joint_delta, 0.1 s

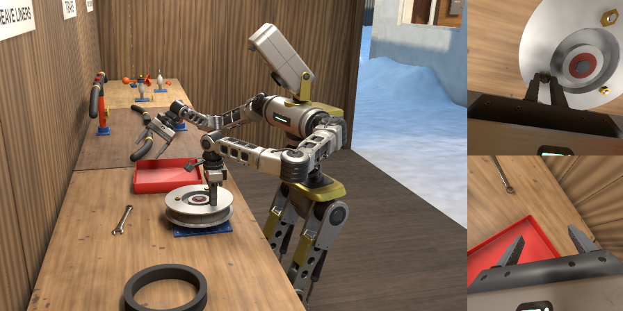R joints 35 54 -19 111 -132 78 -25, 541 -328 171, 71 5 -71, 59 -60 54, 88. L joints 82 33 -81 97 -96 95 -132, 455 120 108, 0 0 -100, -27 -96 0, 21. Torso joints 419. Base. Camera 1026 1362 753, -44 -84 -33, -89 46 0

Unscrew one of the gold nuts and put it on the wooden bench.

R500499500499500500500500 L498500498499497498499479 B500500500
